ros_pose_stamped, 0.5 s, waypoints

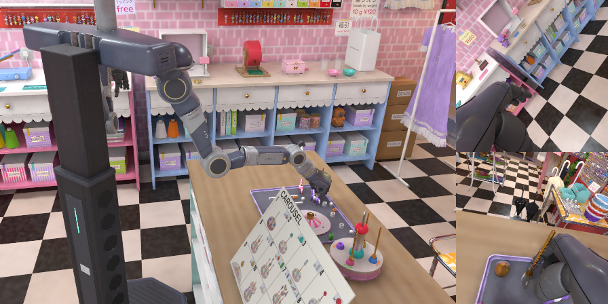R 524 -564 28, 31 14 -94, 42 -91 0, 0, tips 15 36 124, 16 59 125, 7 43 71, -10 40 63, -21 39 57. L 410 369 289, 0 0 -100, -92 -39 1, 96, tips 15 12 123, 21 -106 124, 4 -106 125, -13 -107 122, -28 -104 102. Base. Camera -823 -962 858, 77 47 -44, 53 -85 3
right_pose: {position: {x: 0.5238, y: -0.5640, z: 0.0282}, orientation: {x: -0.962, y: -0.211, z: -0.170, w: 0.037}}
right_gripper: {position: 0.0000}
right_thumb: {thumb_x: 0.0151, thumb_y: 0.0360, thumb_z: 0.1239}
right_index: {index_x: 0.0157, index_y: 0.0587, index_z: 0.1251}
right_middle: {middle_x: 0.0065, middle_y: 0.0434, middle_z: 0.0712}
right_ring: {ring_x: -0.0099, ring_y: 0.0399, ring_z: 0.0633}
right_little: {little_x: -0.0209, little_y: 0.0394, little_z: 0.0569}
left_pose: {position: {x: 0.4103, y: 0.3688, z: 0.2892}, orientation: {x: 0.834, y: -0.551, z: -0.001, w: 0.003}}
left_gripper: {position: 0.0960}
left_thumb: {thumb_x: 0.0150, thumb_y: 0.0120, thumb_z: 0.1231}
left_index: {index_x: 0.0211, index_y: -0.1057, index_z: 0.1242}
left_middle: {middle_x: 0.0040, middle_y: -0.1062, middle_z: 0.1253}
left_ring: {ring_x: -0.0126, ring_y: -0.1069, ring_z: 0.1215}
left_little: {little_x: -0.0282, little_y: -0.1044, little_z: 0.1022}
base: {forward: 0.0000, left: 0.0000, turn_left: 0.000}

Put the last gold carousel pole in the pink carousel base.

right_pose: {position: {x: 0.5013, y: -0.5781, z: 0.0796}, orientation: {x: -0.971, y: -0.167, z: -0.171, w: 0.029}}
right_thumb: {thumb_x: 0.0162, thumb_y: 0.0469, thumb_z: 0.1210}
right_index: {index_x: 0.0169, index_y: 0.0479, index_z: 0.1216}
right_middle: {middle_x: 0.0066, middle_y: 0.0436, middle_z: 0.0654}
right_ring: {ring_x: -0.0098, ring_y: 0.0408, ring_z: 0.0577}
right_little: {little_x: -0.0211, little_y: 0.0404, little_z: 0.0528}
left_pose: {position: {x: 0.4102, y: 0.3686, z: 0.2893}, orientation: {x: 0.834, y: -0.551, z: -0.001, w: 0.003}}
base: {forward: 0.0001, left: 0.0001, turn_left: 0.000}
